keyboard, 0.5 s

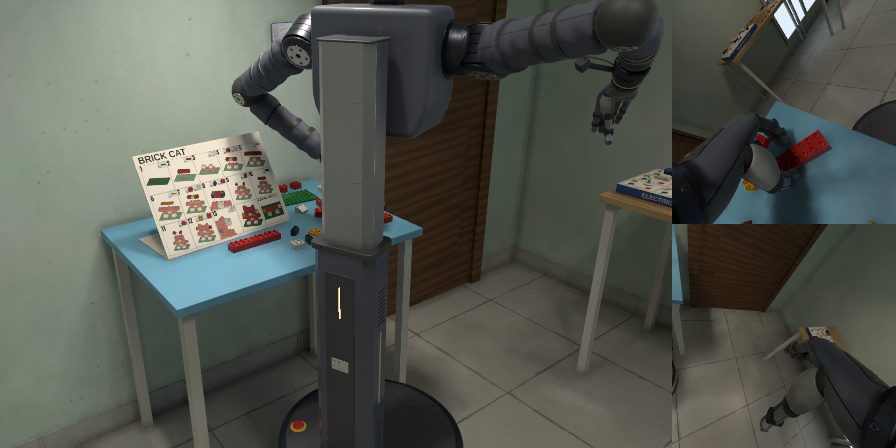R 625 349 1366, 0 100 0, 18 0 98, 96, tips 15 -12 123, 21 106 124, 4 106 125, -13 107 122, -28 104 102. L 88 684 1661, 0 100 0, -99 0 -13, 41, tips 15 -19 124, 24 -74 125, 6 -75 125, -10 -40 66, -21 -39 59. Base. Camera 722, 0 39 92, 100 1 0

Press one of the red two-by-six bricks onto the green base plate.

L> d1 f15 x12 thumb 0 -4 0 index 0 7 0 middle 0 6 0
